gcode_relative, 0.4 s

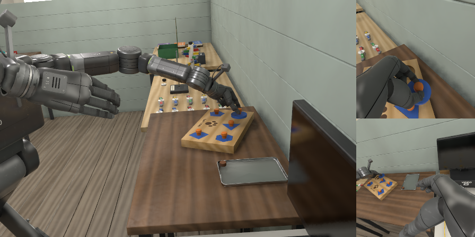R 460 -100 1174, -24 74 -63, 96 29 -2, 96, tips 15 -12 123, 21 106 124, 4 106 125, -13 107 122, -28 104 102. L 648 549 917, 57 1 -82, 2 -100 1, 8, tips 15 -30 124, 15 -60 125, 6 -45 63, -10 -43 56, -22 -42 51. Camera 878 -621 1377, -36 85 -38, 93 35 -8

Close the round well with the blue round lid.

T1 G91 G1 X0.0 Y0.4 Z0.0
T2 G91 G1 X-13.2 Y72.9 Z-9.7 A0.1 B0.2 C4.0 S0.0
